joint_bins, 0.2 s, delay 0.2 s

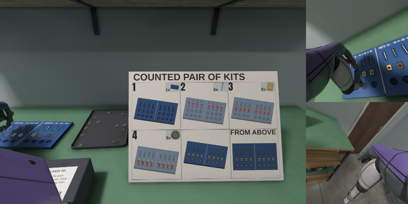R joints -52 63 134 130 106 -78 19, 332 -398 239, 18 0 -98, 98 0 18, 96, tips 15 -12 123, 21 106 124, 4 106 125, -13 107 122. L joints 74 140 -94 94 138 -14 -4, 121 735 54, 2 3 -100, -47 -88 -4, 3, tips 18 -33 106, 19 -58 108, 7 -44 64, -10 -42 58. Torso joints 258. Base. Head 45 27. Camera 194 65 370, 63 63 -45, 71 -71 0

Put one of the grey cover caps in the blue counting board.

128 128 128 128 128 128 128 255 128 128 128 128 128 128 128 128 128 128 128 128 128 124 120 124 129 133 134 0 128 128 128 128 128 128 128 128 128 128 128 128 128 128 128 128 128 128
